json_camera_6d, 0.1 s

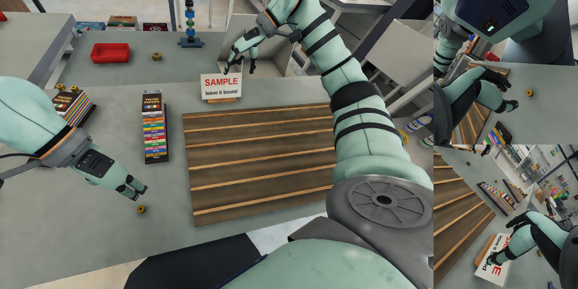R 70 -231 487, -9 54 84, -98 12 -18, 50, tips 13 -3 104, 12 82 105, 5 36 62. L -187 93 319, -10 54 84, -95 -29 7, 30, tips 13 -18 104, 20 -60 106, 5 -61 105. Base. Head -26 46. Camera 428, 9 -54 -84
{"right": {"position": [0.070, -0.231, 0.487], "rotation": [0.201, 0.833, -0.516, -0.975, 0.122, -0.184], "gripper": 0.050, "thumb": [0.013, -0.003, 0.104], "index": [0.012, 0.082, 0.105], "middle": [0.005, 0.036, 0.062]}, "left": {"position": [-0.187, 0.093, 0.319], "rotation": [-0.286, 0.789, -0.543, -0.953, -0.295, 0.074], "gripper": 0.030, "thumb": [0.013, -0.018, 0.104], "index": [0.020, -0.060, 0.106], "middle": [0.005, -0.061, 0.105]}, "base": [0.000, 0.000, 0.000], "head": [-0.449, 0.801]}

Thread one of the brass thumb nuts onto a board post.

{"right": {"position": [0.070, -0.232, 0.489], "rotation": [0.201, 0.832, -0.516, -0.975, 0.122, -0.184], "gripper": 0.050, "thumb": [0.012, -0.003, 0.104], "index": [0.012, 0.081, 0.105], "middle": [0.005, 0.037, 0.062]}, "left": {"position": [-0.183, 0.120, 0.341], "rotation": [-0.283, 0.791, -0.543, -0.954, -0.288, 0.077], "gripper": 0.030, "thumb": [0.013, -0.017, 0.105], "index": [0.020, -0.061, 0.106], "middle": [0.005, -0.061, 0.105]}, "base": [0.000, 0.000, 0.001], "head": [-0.449, 0.801]}
